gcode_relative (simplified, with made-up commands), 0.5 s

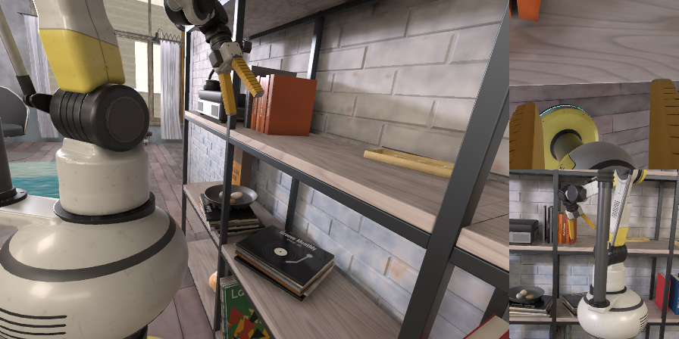R 310 -226 542, -17 -46 -87, -66 -60 45, 111. Camera -421 -318 572, 96 6 -28, 9 -99 10

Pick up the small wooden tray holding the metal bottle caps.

G91 G1 X-30.8 Y-70.9 Z-1.3 A-10.2 B-5.0 C-17.2 S111.0
